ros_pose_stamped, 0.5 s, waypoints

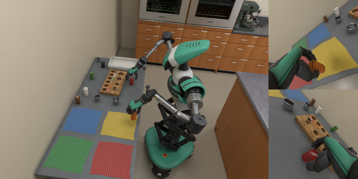R 388 -319 64, -1 0 -100, 100 8 -1, 60, tips 15 10 125, 24 85 126, 6 84 125, -10 40 66, -21 39 60. L 471 241 183, 0 1 -100, -98 17 0, 33, tips 15 -20 124, 24 -67 125, 6 -69 126, -10 -43 56, -22 -42 51. Base. Camera 700 1223 1190, -17 -76 -62, -98 16 7
right_pose: {position: {x: 0.3875, y: -0.3187, z: 0.0639}, orientation: {x: -0.679, y: -0.734, z: 0.002, w: 0.006}}
right_gripper: {position: 0.0597}
right_thumb: {thumb_x: 0.0151, thumb_y: 0.0098, thumb_z: 0.1246}
right_index: {index_x: 0.0237, index_y: 0.0845, index_z: 0.1256}
right_middle: {middle_x: 0.0064, middle_y: 0.0843, middle_z: 0.1254}
right_ring: {ring_x: -0.0100, ring_y: 0.0403, ring_z: 0.0662}
right_little: {little_x: -0.0210, little_y: 0.0394, little_z: 0.0597}
left_pose: {position: {x: 0.4712, y: 0.2412, z: 0.1829}, orientation: {x: -0.642, y: 0.766, z: 0.003, w: 0.004}}
left_gripper: {position: 0.0326}
left_thumb: {thumb_x: 0.0149, thumb_y: -0.0203, thumb_z: 0.1243}
left_index: {index_x: 0.0240, index_y: -0.0670, index_z: 0.1252}
left_middle: {middle_x: 0.0062, middle_y: -0.0688, middle_z: 0.1257}
left_ring: {ring_x: -0.0105, ring_y: -0.0429, ring_z: 0.0560}
left_little: {little_x: -0.0221, little_y: -0.0421, little_z: 0.0509}
base: {forward: 0.0000, left: 0.0000, turn_left: 0.000}

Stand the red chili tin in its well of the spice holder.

right_pose: {position: {x: 0.3872, y: -0.3188, z: 0.0642}, orientation: {x: -0.679, y: -0.734, z: 0.002, w: 0.005}}
right_gripper: {position: 0.0490}
right_thumb: {thumb_x: 0.0151, thumb_y: 0.0148, thumb_z: 0.1246}
right_index: {index_x: 0.0236, index_y: 0.0789, index_z: 0.1256}
right_middle: {middle_x: 0.0064, middle_y: 0.0776, middle_z: 0.1254}
right_ring: {ring_x: -0.0102, ring_y: 0.0399, ring_z: 0.0654}
right_little: {little_x: -0.0207, little_y: 0.0394, little_z: 0.0598}
left_pose: {position: {x: 0.4710, y: 0.2413, z: 0.1832}, orientation: {x: -0.642, y: 0.766, z: 0.003, w: 0.004}}
left_gripper: {position: 0.0176}
left_thumb: {thumb_x: 0.0163, thumb_y: -0.0378, thumb_z: 0.1203}
left_index: {index_x: 0.0228, index_y: -0.0592, index_z: 0.1232}
left_middle: {middle_x: 0.0057, middle_y: -0.0598, middle_z: 0.1223}
left_ring: {ring_x: -0.0098, ring_y: -0.0424, ring_z: 0.0558}
left_little: {little_x: -0.0217, little_y: -0.0421, little_z: 0.0509}
